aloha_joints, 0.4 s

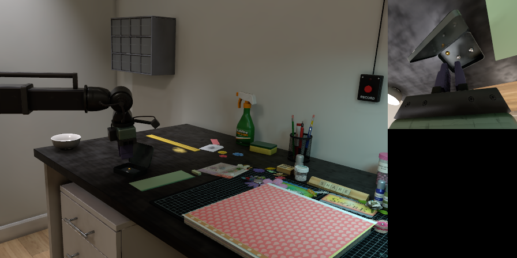R joints 31 126 133 9 -86 -14, 638 -325 64, 14 10 -98, -30 -94 -14, 13. Torso joints 524. Base. Camera 43 -1263 408, 67 71 -23, 73 -68 4
[0.549, 0.126, 0.133, 0.164, -1.501, -0.236, 0.14, 0.524, 0.000, 0.000, 0.000]

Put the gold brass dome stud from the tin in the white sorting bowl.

[0.522, 0.125, 0.133, 0.089, -1.531, -0.474, 0.10, 0.524, 0.000, 0.000, 0.000]
